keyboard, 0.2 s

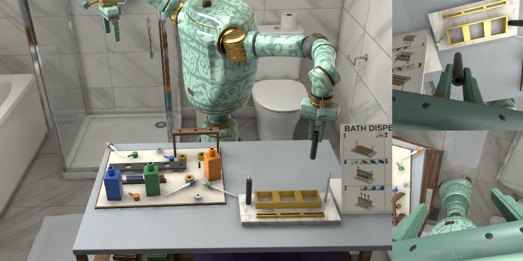R -369 613 1766, 0 100 0, -47 0 88, 110. L 353 764 1174, -1 100 1, -90 -1 43, 18. Base. Camera 1032, -2 53 85, 100 3 0

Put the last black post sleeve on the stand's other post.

L> d27 f3 s15 x6
